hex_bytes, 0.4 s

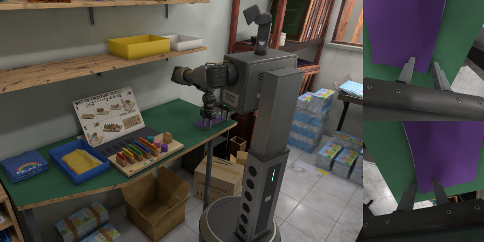R 343 874 1777, 0 100 0, -69 0 72, 36. L 198 875 1640, 0 100 0, 69 0 -72, 36. Base. Camera 895, 1 46 89, 100 -2 0

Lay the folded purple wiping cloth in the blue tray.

7FB804833800800800ACF802802826800800800AB2800800800
